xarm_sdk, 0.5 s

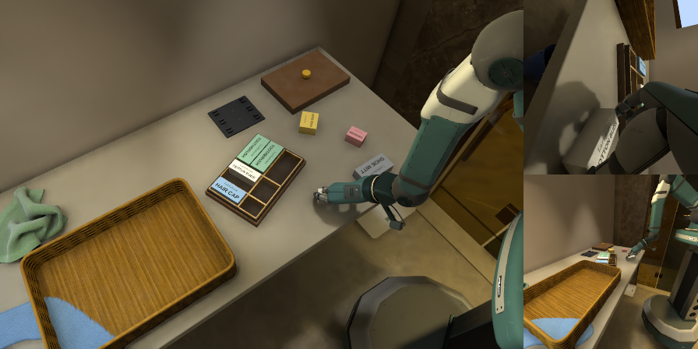R 499 -50 852, 28 -47 -84, 86 52 0, 59, tips 15 -4 124, 15 96 125, 6 43 72. Base. Camera 433 478 1704, 26 -48 -84, -88 -48 0
arm.set_servo_cartesian([499.4, -50.0, 852.1, 179.8, 33.0, 121.0])
arm.set_gripper_position(522)
arm.move_thumb(15.1, -4.2, 124.5)
arm.move_index(15.4, 96.1, 125.4)
arm.move_middle(6.4, 43.3, 71.8)
base.move(0.0, 0.0, 0.0)

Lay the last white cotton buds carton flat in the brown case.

arm.set_servo_cartesian([500.8, -52.3, 852.1, 179.7, 13.5, 99.6])
arm.set_gripper_position(387)
arm.move_thumb(15.2, 2.2, 125.6)
arm.move_index(15.4, 90.7, 126.2)
arm.move_middle(6.4, 43.4, 67.9)
